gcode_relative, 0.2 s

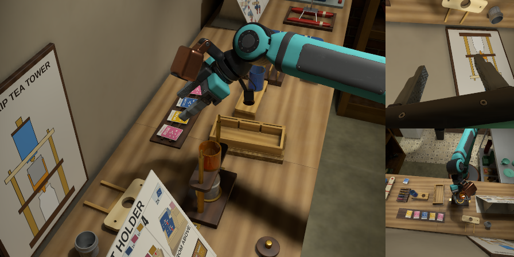R 596 404 289, 27 67 -70, -93 37 -1, 74. Base. Camera -120 723 918, 67 -32 -67, -43 -90 0

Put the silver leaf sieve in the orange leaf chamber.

G91 G1 X-4.3 Y36.9 Z-21.6 A-0.7 B0.3 C7.6 S74.1
